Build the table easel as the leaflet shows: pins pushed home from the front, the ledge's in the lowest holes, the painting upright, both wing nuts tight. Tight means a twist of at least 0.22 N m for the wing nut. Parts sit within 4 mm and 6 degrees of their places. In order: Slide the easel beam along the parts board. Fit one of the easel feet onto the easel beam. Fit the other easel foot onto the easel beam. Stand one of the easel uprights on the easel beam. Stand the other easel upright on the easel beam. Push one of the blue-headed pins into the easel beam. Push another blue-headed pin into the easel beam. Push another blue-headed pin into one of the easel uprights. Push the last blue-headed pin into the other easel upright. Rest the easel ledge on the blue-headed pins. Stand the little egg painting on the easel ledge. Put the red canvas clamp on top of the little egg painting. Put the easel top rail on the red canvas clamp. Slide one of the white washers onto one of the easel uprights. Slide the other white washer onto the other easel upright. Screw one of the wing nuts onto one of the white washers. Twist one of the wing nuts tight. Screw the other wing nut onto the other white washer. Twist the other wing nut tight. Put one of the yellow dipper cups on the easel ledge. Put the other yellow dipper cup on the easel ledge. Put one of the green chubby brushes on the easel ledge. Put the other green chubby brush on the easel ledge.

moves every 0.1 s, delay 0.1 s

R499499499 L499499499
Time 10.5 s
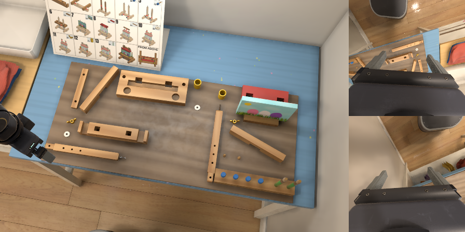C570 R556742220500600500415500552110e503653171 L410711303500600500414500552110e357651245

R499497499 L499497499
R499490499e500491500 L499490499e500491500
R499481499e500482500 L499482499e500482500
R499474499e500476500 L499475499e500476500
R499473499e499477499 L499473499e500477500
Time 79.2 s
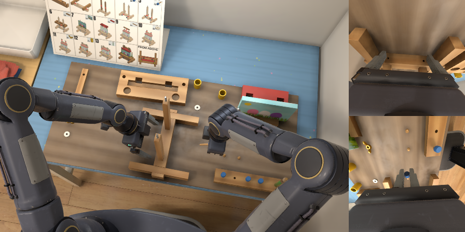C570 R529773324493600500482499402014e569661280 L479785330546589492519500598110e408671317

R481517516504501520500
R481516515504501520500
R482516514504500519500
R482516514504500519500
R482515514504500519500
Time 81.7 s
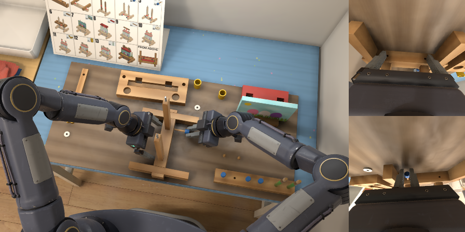C570 R509788338436576512482500402014e592701282 L482785329546589492519500598110e411671318

hold
hold
hold
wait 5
R490499501500500500509
R481499503
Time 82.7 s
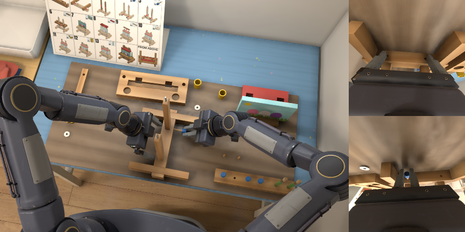C570 R507788338436576512482500402014e590701284 L482786329546589492518500598110e412670318

R479499504
R484499503
R491499501
R496499500500500500509
hold
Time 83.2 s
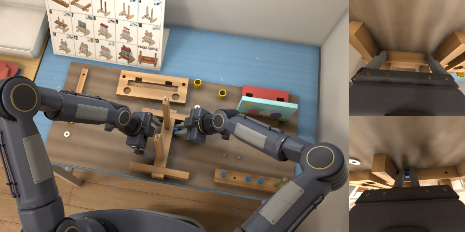C570 R500788340436576511482499402015e585700289 L482786329546589492518500598110e412670318

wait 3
R501499498
R505499498
R509499497
R509499498
R500499499
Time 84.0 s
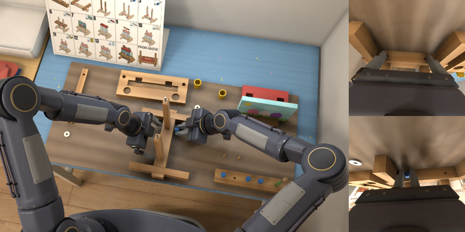C570 R501787340436576511482499402015e587700288 L482785329546589492518500598110e412670318

R491499501
R489499501
R492499501
R495499500
hold
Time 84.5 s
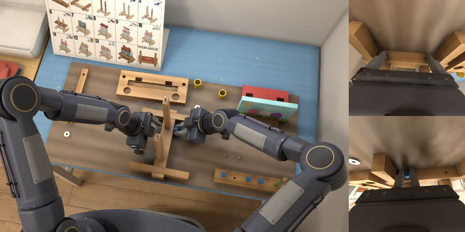C570 R500787340436576511482499402015e585700289 L482786329546589492518500598110e412670318

hold
hold
R497499500501500500515
R497499500501500500513
hold
hold
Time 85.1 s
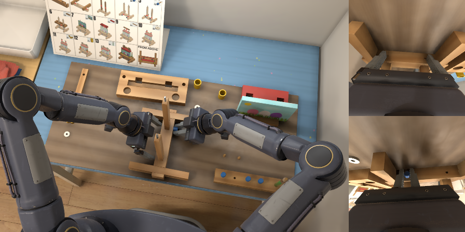C570 R499787340437577512482500402022e585699289 L482785329546589492518500598110e412670318

hold
hold
R505498497499500499500
R516495494499500497500
R525493491499500493500
R525494487498500487500
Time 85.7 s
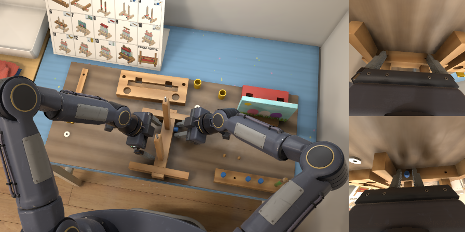C570 R502787339438578511482500402028e585698288 L482786329546589492518500598110e412670318

R522494485496500482500e480457502
R521493484496500480500
R522492483496500480500
R522491483496499480500
R522492483496499480500
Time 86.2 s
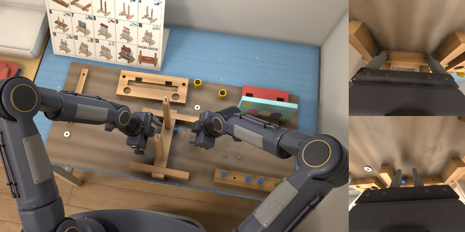C570 R513784333461592507482500402028e576676287 L482786329546589492518500598110e412671318

R522491482496500480500
R522491482496500480500
R522490482496500480500
R522490481496499480500
R521490481497499481500
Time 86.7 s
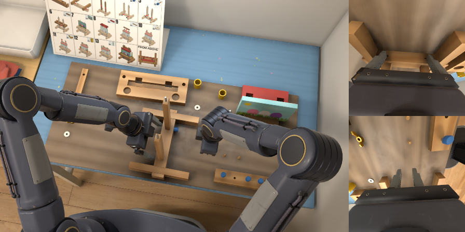C570 R526779324498600500482500402028e562661286 L482786329546589492519500598110e412671318

R521489481497500480500
R520489481496500480500
R520488481496500480500
R519488481496499481500
R520488480496499480500
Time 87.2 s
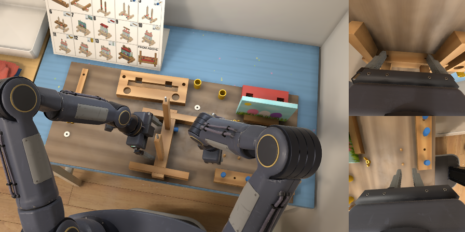C570 R536774314532594494482500402028e550654286 L482786329546589492519500598110e412671318

R519488481496500480500
R519487481497500480500
R518487481497500480500e482503509
R518486480496500480500
R517486481496500480500
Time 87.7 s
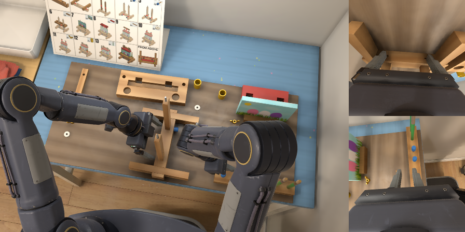C570 R547767305563577489483500401028e539653288 L482785329546589492519500598110e412671318

R516487482497500481500
R512489485497499484500
R508492490498500489500
R504496495499500494500
hold
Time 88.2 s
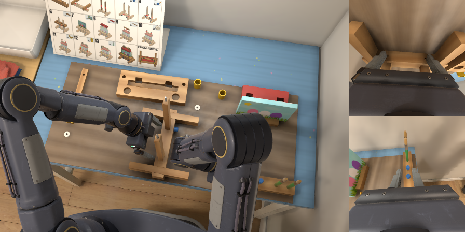C570 R553761297583554486484500401028e530656292 L482786329546589492519500598110e412671318

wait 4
R500500499
hold
hold
R504513498
R508525497
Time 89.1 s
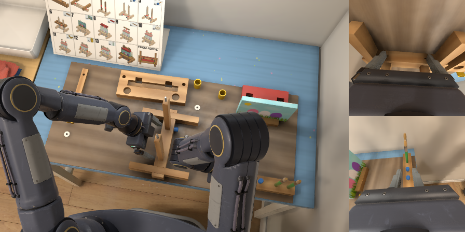C570 R554762297584553486484500401028e529657293 L482785329546589492519500598110e412671318

R510531497
R509530497
R507525498
R505519498
R502510499
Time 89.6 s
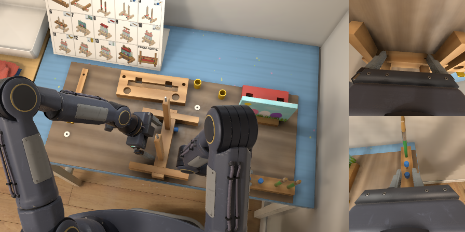C570 R558776296584553486483500401028e527669302 L482786329546589492519500598110e412671318

hold
R500500499
hold
R500499499500500500472
hold
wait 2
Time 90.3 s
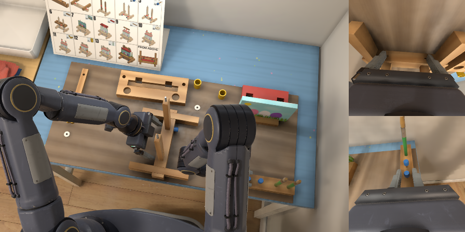C570 R559778296584553486483500401028e527671303 L482786329546589492519500598110e412671318

hold
hold
R501498499
R501486499
R500474499500500501500
R498471501501500503500
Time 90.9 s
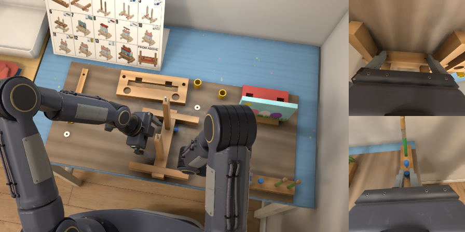C570 R559776296584553486484500401014e528669302 L482786329546588492519500598110e412671318

R496476503501500506500
R491486509502500511500
R486495514503501516500
R482500517503501519500
R480502517503500520500
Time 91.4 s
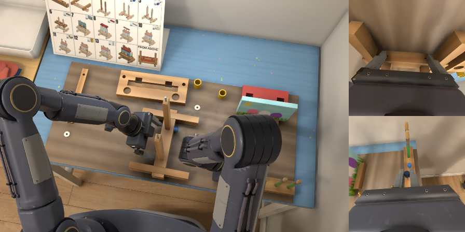C570 R555766300574566487483500401014e536655291 L482786329546588492519500598110e411671318

R479503517504500520500
R478504516504500519500
R476506514504501520500
R475508512504501520500
R475509510504500519500
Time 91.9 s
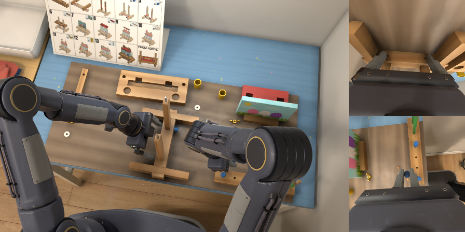C570 R544768308547588491483500402014e546651284 L482786329546588492519500598110e412671318

R475510508503500519500
R474512505503500520500
R474513504504500520500
R475513501504501520500
R475513500504501520500e524513500
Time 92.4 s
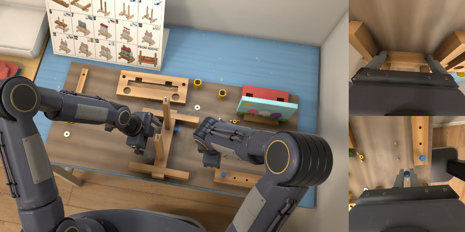C570 R532774312518598496483499402014e555653282 L482786329546589492519500598110e412671318

R475514499504500520500e525516501
R476514497504500519500e524519502
R476514496504500519500
R476514496504500520500
R477514496504501520500
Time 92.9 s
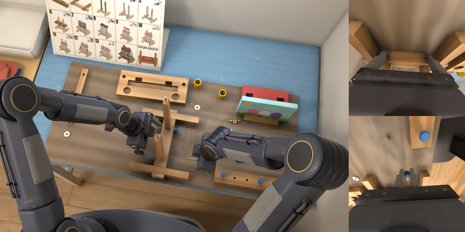C570 R518782312480598504482500402014e566661283 L482786329546589492519500598110e411671318

R479513495504501519500
R482510495503500517500
R487507497503500514500
R493504498502500508500
R497501499
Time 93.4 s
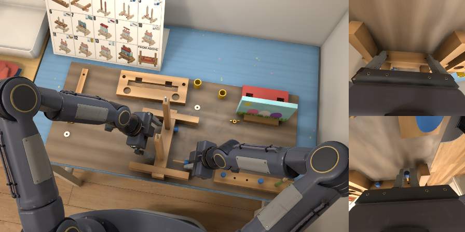C570 R508788311450586509481500402014e582678282 L482785329546589492518500598110e411671318

hold
R499499499500500500500
hold
R500498499
R499496500500499501500
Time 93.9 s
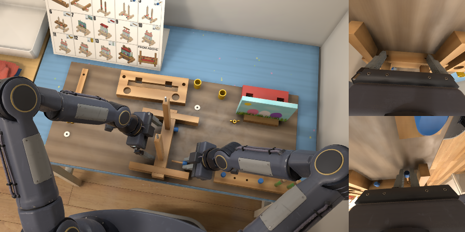C570 R507788310448585510481500402014e584680282 L482786329546589492518500598110e412671318

R493496501
R488498502
R486500502
R489500501
hold
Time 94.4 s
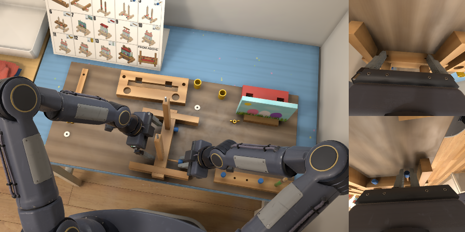C570 R503787311447584509482500402014e582680284 L482786329546589492519500598110e412671318

R498499499
hold
hold
R490500501500500500509
R481500503
R478499503
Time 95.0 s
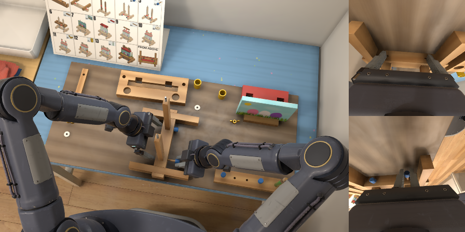C570 R499787312447584509482500402014e579679286 L482785329546589492519500598110e411671318

R483499502
R490499501
hold
R499499500501500500509
hold
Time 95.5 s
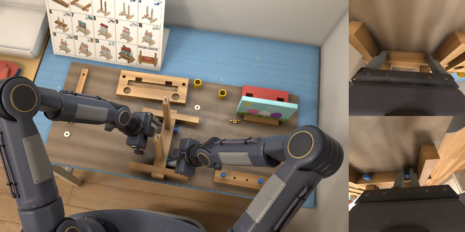C570 R494787313447585509482499402015e571677292 L482786329546589491519500598110e411671318

hold
hold
R499499500500500501514
R499499500500500501513
hold
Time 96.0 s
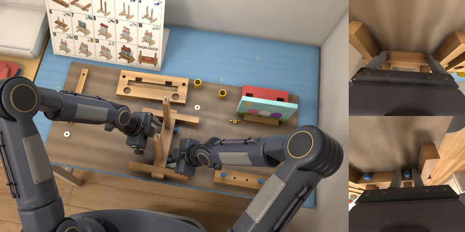C570 R494787313447585509482500402029e571676292 L482785329546589491519500598110e411671318

hold
R505498498500500499500
R516494496500499496500
R523490496499498491500
R521485497497497486500
R517482498497497482500
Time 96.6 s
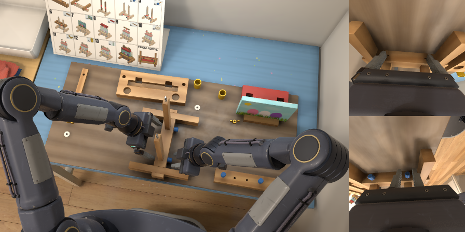C570 R498786313450586509483500401028e572673288 L482785329546589492519500598110e411671318

R515481499497496480500
R515480497497496480500
R515480496497496480500
R516479494498496480500
R515479493499496480500
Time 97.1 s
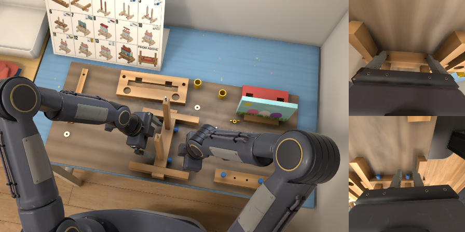C570 R508776311483599501490500401028e558656284 L482786329546589492519500598110e412671318

R516480492499496480500
R516480490499496479500
R517482488499497479500e480490497
R517484487499496480500
R517486486499496480500
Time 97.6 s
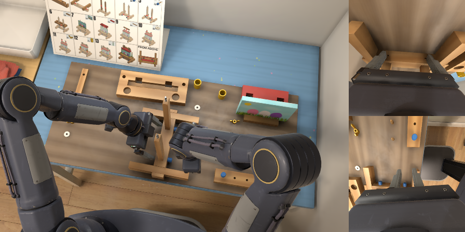C570 R516765307520598500496500400028e546647279 L482785329546588492519500598110e412671318

R518487485499496480500
R519491485500496480500
R520495485500496480500
R522499488501496479500
R522502493501497480500
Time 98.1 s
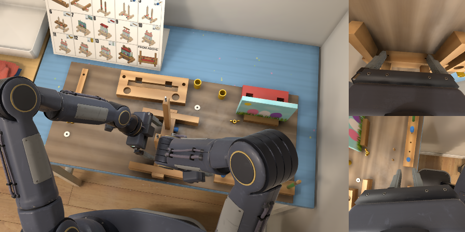C570 R525760301549587502503500400028e535646280 L482786329546589492519500598110e412671318

R519504497501497482500
R515503500501497484500
R510502502501497488500
hold
hold
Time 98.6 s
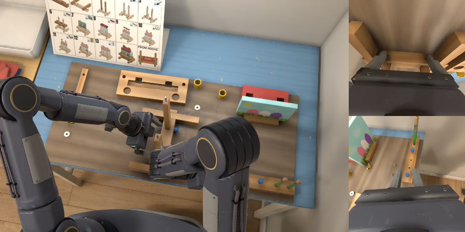C570 R535761299575565507509500400028e522652288 L482786329546589492519500598110e412671318

hold
R504512499
R507525499
R508532499
R507529499
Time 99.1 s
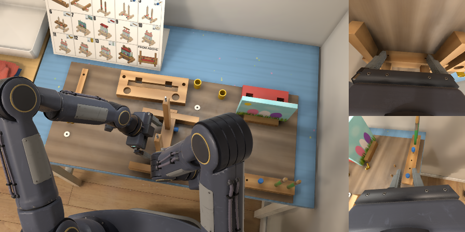C570 R536767299576565507510500400028e520656292 L482785329546589492519500598110e412671318

R507524499
R505519499501500500500
R502510499
R500503499500500500500
R500500499
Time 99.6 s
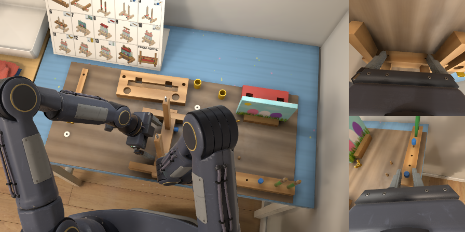C570 R539778300576564508510500400028e517666299 L482786329546589492519500598110e412671318

hold
R500499499500500500472
R500499499
hold
hold
hold
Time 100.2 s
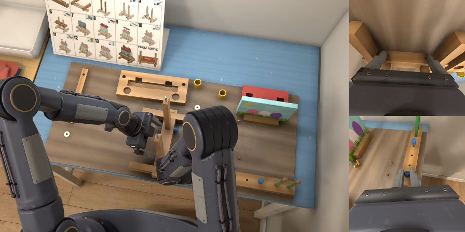C570 R539778300576564507510500400015e517666299 L482786329546588492519500598110e412671318

hold
R501497499
R501486499
R500474499
R499469500500501503500
R499470499500502507500
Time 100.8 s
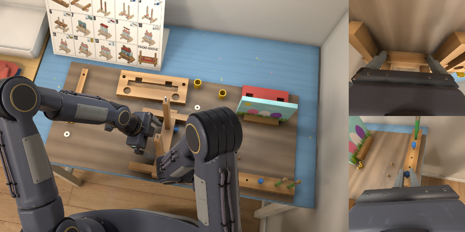C570 R539773300576564507510500400014e519661296 L482786329546588492519500598110e412671318

R498474501499502513500
R495479503499503517500
R492483507499504519500
R490487511499504519500
R489492514499503519500
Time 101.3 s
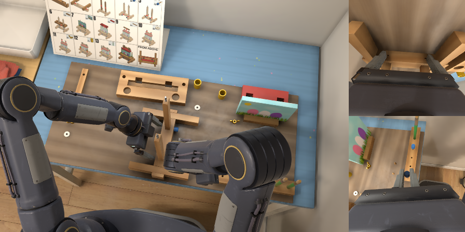C570 R537760301559581503505500400014e536646280 L482785329546588492519500598110e411671318

R488497517500503519500
R487502518500503520500
R486505519501504520500
R485507519501504520500
R485508520501504519500
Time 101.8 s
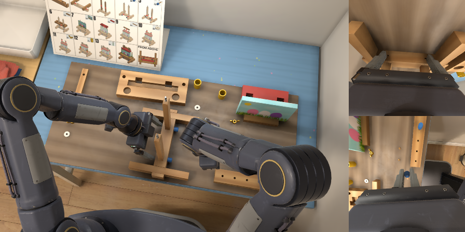C570 R530760310528596499499500400014e549644273 L482786329546589492519500598110e412671318

R485509520501503520500
R485510519501503520500
R485511519502504520500
R485512519502504520500
R485512519502504520500
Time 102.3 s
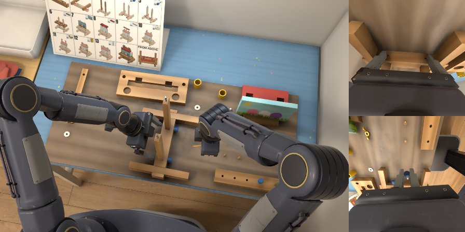C570 R522765321494600500493500400014e560651276 L482786329546589492519500598110e412671318

R485512519503504520500
R485511518503503520500
R485511518503503520500
R486512519503504520500
R486512518503504519500
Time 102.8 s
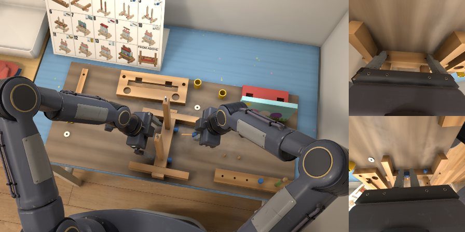C570 R515771331460591505487500401014e575666281 L482785329546589492519500598110e412671318

R488510514503503517500
R490507511503503514500
R494503506502502508500
hold
hold
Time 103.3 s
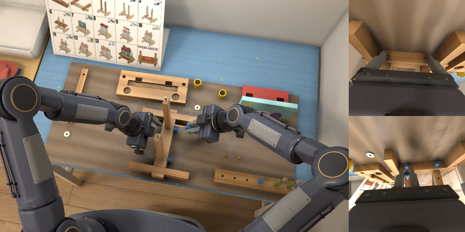C570 R509776338437577512481499402014e586685282 L482786329546589492519500598110e411671318

R500500499500500500500
hold
R500498499
R499496499500500501500
R494496500
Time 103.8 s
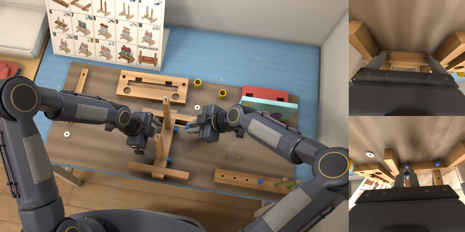C570 R509776338437577512481500402014e587685282 L482786329546589492519500598110e412671318

R489498501
R487499502
R489499501
R494499500
hold
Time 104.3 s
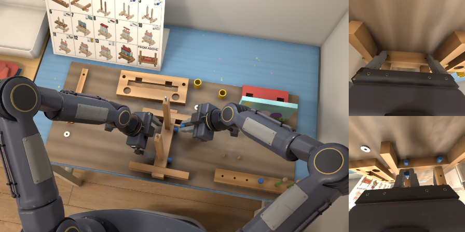C570 R504775339436576512481499402014e584685284 L482786329546589492519500598110e412671318

hold
hold
R490500501500499500509
R481499503
R479499504
R483499502
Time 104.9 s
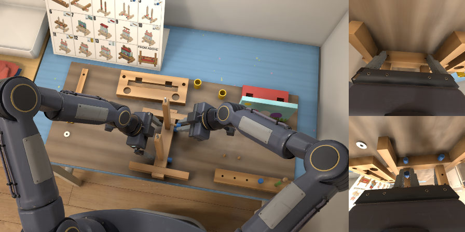C570 R501775340436576511482499402015e582685287 L482786329546589492519500598110e412671318

R490499501
hold
hold
hold
hold
